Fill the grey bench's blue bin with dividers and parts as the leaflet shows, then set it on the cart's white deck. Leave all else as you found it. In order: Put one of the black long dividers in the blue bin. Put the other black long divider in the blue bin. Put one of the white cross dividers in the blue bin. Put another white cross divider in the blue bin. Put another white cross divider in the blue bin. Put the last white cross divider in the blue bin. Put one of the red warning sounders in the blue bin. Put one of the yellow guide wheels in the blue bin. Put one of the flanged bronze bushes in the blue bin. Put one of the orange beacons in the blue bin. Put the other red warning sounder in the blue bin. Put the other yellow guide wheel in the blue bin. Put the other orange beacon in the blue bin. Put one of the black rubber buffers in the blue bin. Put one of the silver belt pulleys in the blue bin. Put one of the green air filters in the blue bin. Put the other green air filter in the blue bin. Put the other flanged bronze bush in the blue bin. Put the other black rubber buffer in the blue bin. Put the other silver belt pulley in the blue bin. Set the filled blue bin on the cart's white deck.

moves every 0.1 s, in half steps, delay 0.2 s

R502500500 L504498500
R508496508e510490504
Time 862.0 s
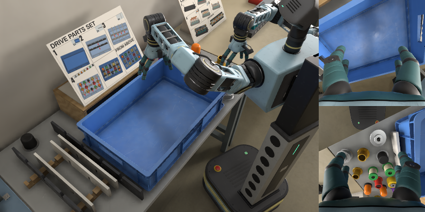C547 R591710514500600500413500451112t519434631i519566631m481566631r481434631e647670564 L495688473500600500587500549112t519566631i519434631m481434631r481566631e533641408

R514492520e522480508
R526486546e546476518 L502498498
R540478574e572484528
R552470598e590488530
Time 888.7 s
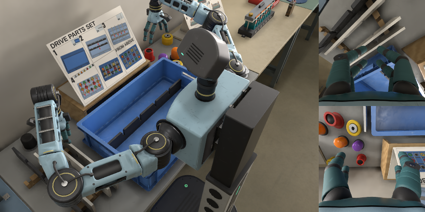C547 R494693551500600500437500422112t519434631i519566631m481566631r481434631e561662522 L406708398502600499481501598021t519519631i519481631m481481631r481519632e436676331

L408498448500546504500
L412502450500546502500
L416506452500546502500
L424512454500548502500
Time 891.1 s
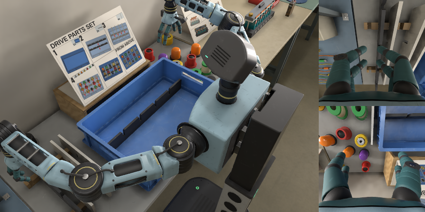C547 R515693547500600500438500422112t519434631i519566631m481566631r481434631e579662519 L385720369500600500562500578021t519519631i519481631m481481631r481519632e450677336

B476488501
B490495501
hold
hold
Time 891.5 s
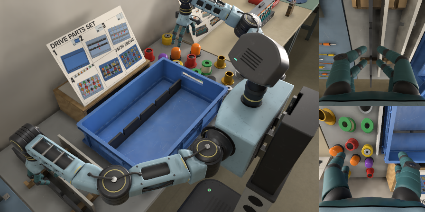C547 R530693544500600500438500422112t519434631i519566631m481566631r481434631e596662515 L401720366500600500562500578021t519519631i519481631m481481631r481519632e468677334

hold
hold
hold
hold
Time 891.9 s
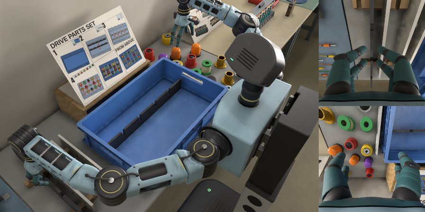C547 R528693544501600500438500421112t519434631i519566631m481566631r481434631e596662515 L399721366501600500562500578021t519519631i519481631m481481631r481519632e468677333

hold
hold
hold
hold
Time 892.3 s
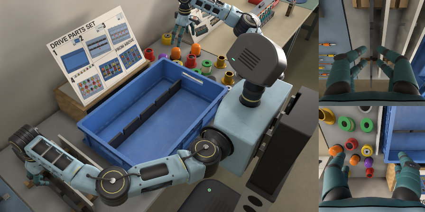C547 R528693544500600500438500422112t519434631i519566631m481566631r481434631e596662515 L399721366500600500562500578021t519519631i519481631m481481631r481519632e468677333

L504482500
L502464500
L502430500
L504410498504500498500
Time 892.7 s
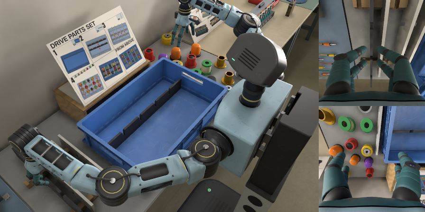C547 R529693544500600500438500422112t519434631i519566631m481566631r481434631e596662515 L399718366500600500562500578021t519519631i519481631m481481631r481519632e468676334

L500434500510500492500
L494482502514500488500
L492548504512500490500
L496592504
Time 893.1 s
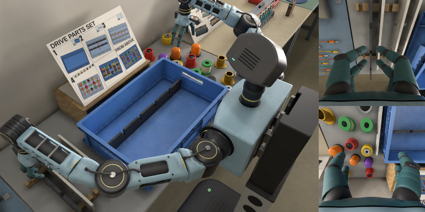C547 R529693544500600500438500422112t519434631i519566631m481566631r481434631e596662515 L399707366503600504562495578021t519519631i519481631m481481631r481519632e467672336

L500608498
L504598496
L504574498
L504548500
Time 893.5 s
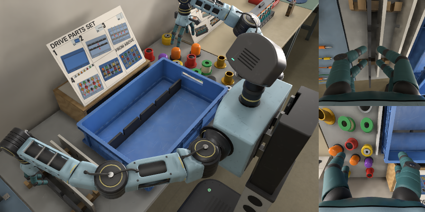C547 R528693544500600500438500422112t519434631i519566631m481566631r481434631e596662515 L398722367507599508562490578021t519519631i519481631m481481631r481519632e466677338

L504524500
hold
hold
L502498500
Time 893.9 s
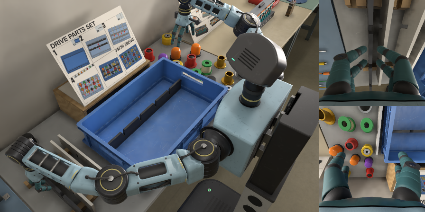C547 R529693544500600500438500422112t519434631i519566631m481566631r481434631e596662515 L398730366507599508562490578021t519519631i519481631m481481631r481519632e467681336

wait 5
L504498500
hold
L504498502
hold
hold
hold
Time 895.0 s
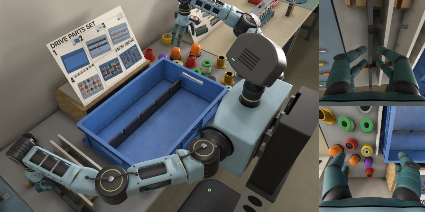C547 R529693544500600500438500422112t519434631i519566631m481566631r481434631e596662515 L398731367506599508562490578021t519519631i519481631m481481631r481519632e467681336

L504510498
L506524496500502500500
L506538494
L506546496
L504544498
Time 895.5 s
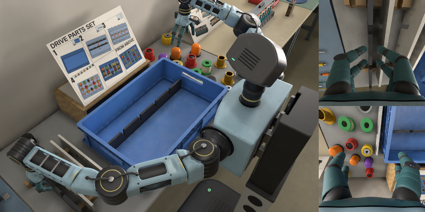C547 R529693544500600500438500422112t519434631i519566631m481566631r481434631e596662515 L398732367506599508562490578021t519519631i519481631m481481631r481519632e467681336

L504534500
L502518500
hold
hold
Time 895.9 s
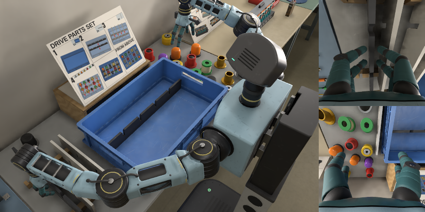C547 R529693544500600500438500422112t519434631i519566631m481566631r481434631e596662515 L398741366507599508562490577021t519519631i519481631m481481631r481519632e467684336

hold
L502500500t500495500i500505500m500505500r500493499
L502502500
L504502500t500495500i500505500m500505500
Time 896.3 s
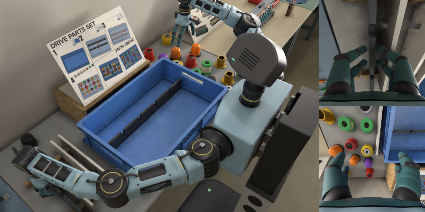C547 R529693544500600500438500422112t519434631i519566631m481566631r481434631e596662515 L398741366507599508562490577021t519519631i519481631m481481631r481519632e467684336

Lt500495500i500505500m500506500r500495500
Lt500495500i500505500m500505500r500495500
Lt500495500i500505500m500505500
Lt500499499i500502499m500502499r500499499
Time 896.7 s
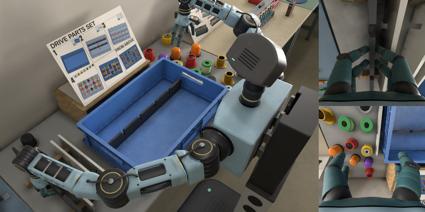C547 R529693544500600500438500422112t519434631i519566631m481566631r481434631e596662515 L398742366506599508562490577009t519512631i519487631m481487631r481512631e467684336

Lt500492496i500514494m500514494r500487494
Lt500484492i500525486m500526486r500475486
Lt500479488i500532479m500532479r500468479
Lt500480489i500531480m500531480r500469480
hold
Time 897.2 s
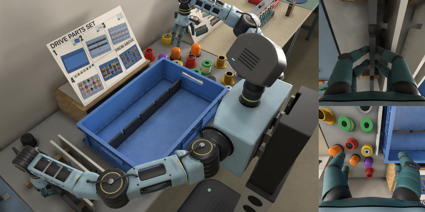C547 R529693544500600500438500422112t519434631i519566631m481566631r481434631e596662515 L398742366507599508562490577005t519510630i519489631m481489631r481510631e467684335

Lr500470481
L502496500
L502484500
L504468500
L504446500
L506428502500498500500
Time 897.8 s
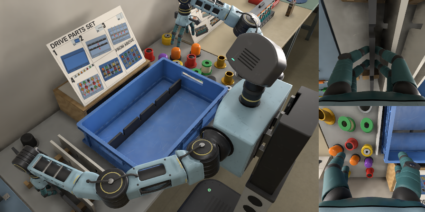C547 R528693544500600500438500422112t519434631i519566631m481566631r481434631e596662515 L398741366507599508562490577003t519509630i519489631m481490631r481509630e467684335

L514406508500494500500
L528392516500490500500
L546388528500484500500
L564396540500476500500
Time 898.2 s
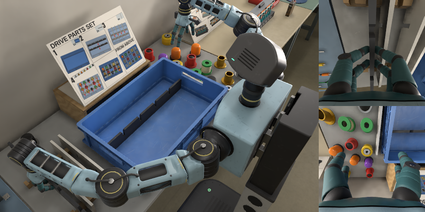C547 R528693544500600500438500422112t519434631i519566631m481566631r481434631e596662515 L399730367506599508561490578003t519509630i519489631m481490631r481509630e467681335

L582412554498470500500
L594428562498464500500
L602446568498462498500
L606458572498458498500
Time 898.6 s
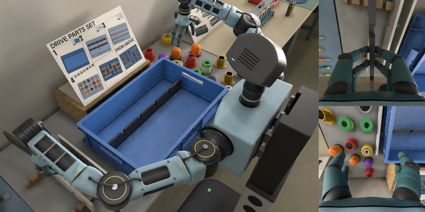C547 R529693544500600500438500422112t519434631i519566631m481566631r481434631e596662515 L410710374504600508549491587003t519509630i519489631m481490631r481509630e470676328

L610472574500458498500e506492490
L612480576500458498500
L612488576500456498500
L612494576498456498500
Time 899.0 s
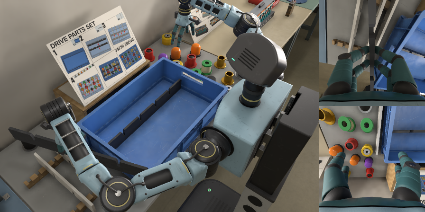C547 R529693544500600500438500422112t519434631i519566631m481566631r481434631e596661515 L428704387501600508526492596003t519509630i519489631m481490631r481509630e472675325

L612498576498456496500
L612502578498456496500
L612502580500456498500
L612502580500456498500e478492560
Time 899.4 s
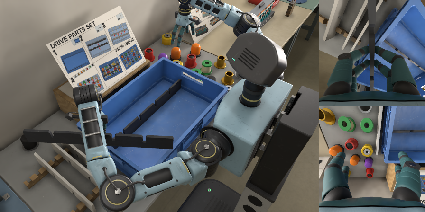C547 R529693544500600500438500422112t519434631i519566631m481566631r481434631e596661515 L447703400499600506499494600003t519509630i519489631m481490631r481509630e470675329

L612500580500456498500e478484574
L610500580498454496500
L610498580498454496500
L608498582500454498500
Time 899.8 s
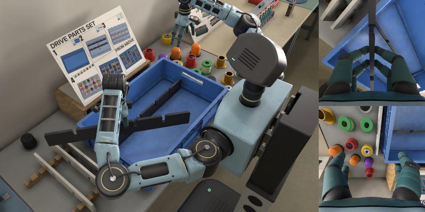C547 R529693544500600500438500422112t519434631i519566631m481566631r481434631e596662515 L464703412497600505476494597003t519509630i519489631m481490631r481509630e467673337

L610500582500456498500e494472602
L610500580500456498500e504458604
L608498578500454496500e514458610
L606498576500456496500e520466608
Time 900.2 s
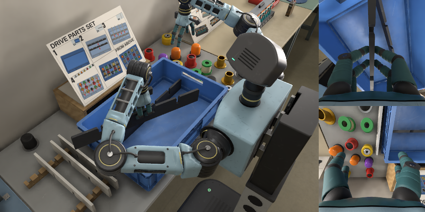C547 R529693544500600500438500422112t519434631i519566631m481566631r481434631e596662515 L485703428497600503448496585003t519509630i519489631m481490631r481509630e465668359

L594500570500460496500t500482491m500531480
L580504558500466498500
L556508540500476498500
L536512522502486498500
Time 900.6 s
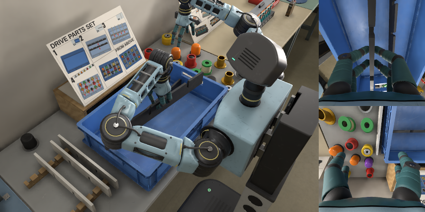C547 R529693544500600500438500422112t519434631i519566631m481566631r481434631e596662515 L502703441497600501427497569003t519509630i519489631m481490631r481509630e468662376

L518510508502494498500
hold
L502500498
hold
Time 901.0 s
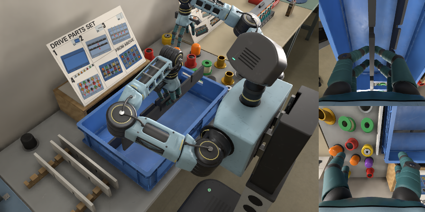C547 R529693544500600500438500422112t519434631i519566631m481566631r481434631e596662515 L508705446498600501422498562003t519509630i519489631m481490631r481509630e470662380

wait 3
L498500496
hold
hold
L500498496
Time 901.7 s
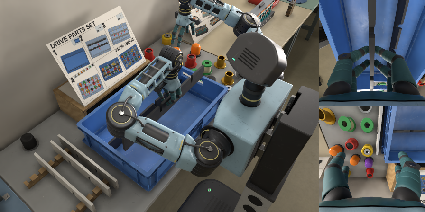C547 R529693544500600500438500422112t519434631i519566631m481566631r481434631e596662515 L508705446498600501422498562003t519509630i519489631m481490631r481509630e470663380

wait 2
L502510496
L504526496500500502500
L504552496
L502572496500502502500
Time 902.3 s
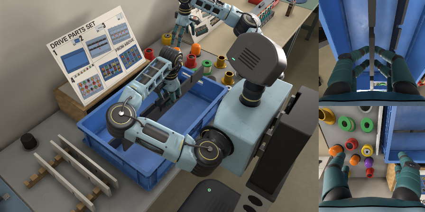C547 R529693544500600500438500422112t519434631i519566631m481566631r481434631e596662515 L508706446498600501422498562003t519509630i519489631m481490631r481509630e470663380

L500586496498502502500
L500590496498500504500
L502586496
L502576498498500502500
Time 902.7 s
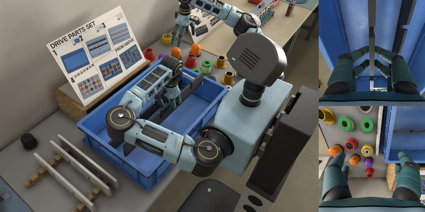C547 R529693544500600500438500422112t519434631i519566631m481566631r481434631e596662515 L508717445497600501422497563003t519509630i519489631m481490631r481509630e469668381

L502558498
L500540498
L500528496
L500522496
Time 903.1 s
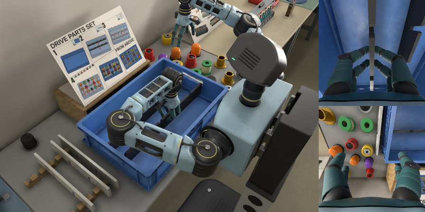C547 R529693544500600500438500422112t519434631i519566631m481566631r481434631e596662515 L508732445496600499422497563003t519509630i519489631m481490631r481509630e469674382

L502522498
L504522500
L504522500502500500500
L502522498
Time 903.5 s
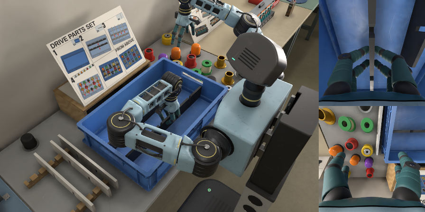C547 R529693544500600500438500422112t519434631i519566631m481566631r481434631e596662515 L508737445496600499422497563003t519509630i519489631m481490631r481509630e469676382

L500522496504500498500
L498522494506500496500
L498516494
hold
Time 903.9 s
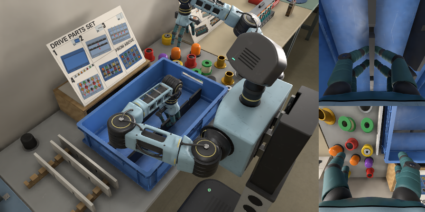C547 R529693544500600500438500422112t519434631i519566631m481566631r481434631e596662515 L509741446496600500422497563003t519509630i519489631m481490631r481509630e468679382

hold
hold
Lt500491496i500517492m500517491r500484492
L500498498t499500500i500499500m500499500r500500501
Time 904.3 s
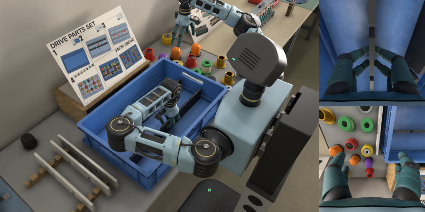C547 R529693544500600500438500422112t519434631i519566631m481566631r481434631e596662515 L508743445498600502422497563003t519509630i519489631m481490631r481509630e468680381

Lt500502500i500498500m500498500r500502500
Lt500504500i500496500m500496500r500504500
L500498496t500506500i500495500m500495500r500506500
Lt500506501i500495500m500495500r500506500
Li500497500m500497500
L500496498t500505501i500495500m500495500r500506500
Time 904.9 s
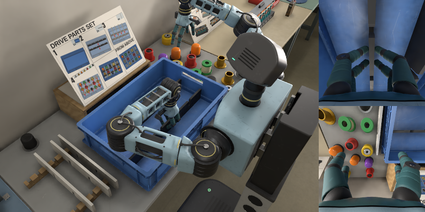C547 R529693544500600500438500422112t519434631i519566631m481566631r481434631e596662515 L508743445498600502422497563012t519513630i519485631m481486631r481513631e468679381

L500484498t500504500
L498466496i500497500
L484438488500506500500
L468416476500514500500
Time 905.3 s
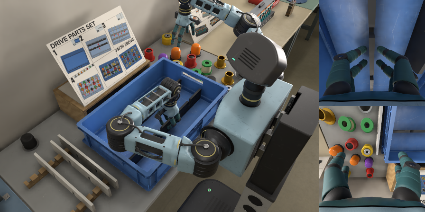C547 R529693544500600500438500422112t519434631i519566631m481566631r481434631e596662515 L508741445497600502422497563024t519520631i519480631m481480631r481520631e468678380

L442412458500526500500
L420422442498536500500
L404438430498544498500
L396452426498548500500
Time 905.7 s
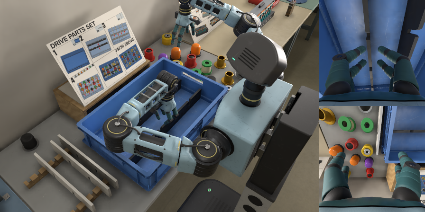C547 R529693544500600500438500422112t519434631i519566631m481566631r481434631e596662515 L501728441498600503429496570026t519521631i519479631m481479631r481521631e465673370

L394464424498548500500e498494396
L394472424498548500500e504498400
L392478424498548500500e510498410
L392484424498548500500e512508422
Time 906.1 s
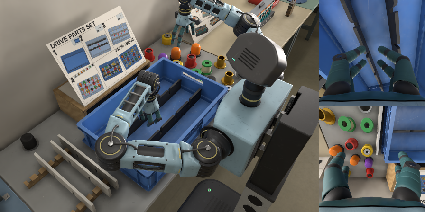C547 R529693544500600500438500422112t519434631i519566631m481566631r481434631e596662515 L486720430499600503448497586026t519521631i519479631m481479631r481521631e464672356

L392488424498548502500e516508428
L392490422498548502500e516510438
L390490420498548502500e516508448
L388492420498548502500e516502454
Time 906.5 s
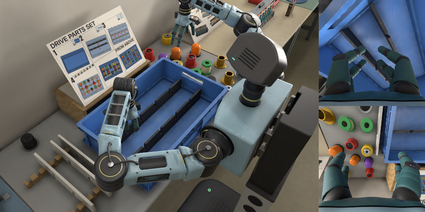C547 R529693544500600500438500422112t519434631i519566631m481566631r481434631e596662515 L464716416500600502479498598026t519521631i519479631m481479631r481521631e467673337

L388496418498548502500e514506462
L388498420498548502500e512502472
L388500420498548502500e508502482
L388504420498548502500
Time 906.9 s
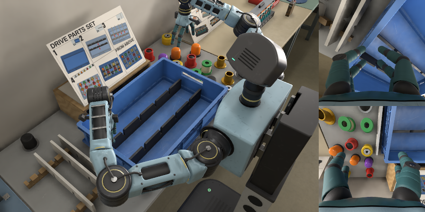C547 R529693544500600500438500422112t519434631i519566631m481566631r481434631e596662515 L447715404501600502504498600026t519521631i519479631m481479631r481521631e469673331

L388508420498548504500
L390518420498548504500
L392528422498546504500
L398542426498544504500
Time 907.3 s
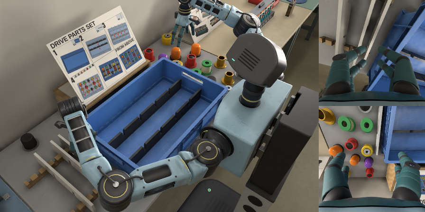C547 R529693544500600500438500422112t519434631i519566631m481566631r481434631e596662515 L424716389501600501536498593026t519521631i519479631m481479631r481521631e470674328

L416556438498538504500
L438564452498528504500
L464556470498516504500
L484542484498508502500
